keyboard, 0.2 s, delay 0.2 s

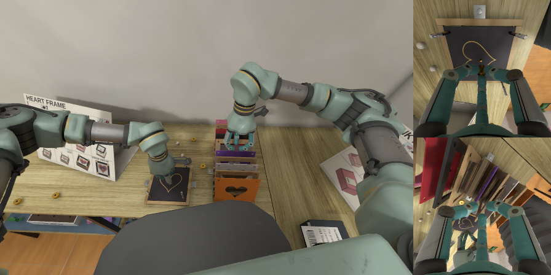R 107 468 358, 0 100 -10, -4 -10 -99, 19, tips 0 -18 146, 15 9 147, -15 9 147. L -153 592 299, -1 100 -1, 47 0 -88, 12, tips 0 13 146, 12 -7 146, -12 -7 146. Base. Camera 669, 0 77 64, 100 0 0

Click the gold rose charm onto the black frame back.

L> f7 x11
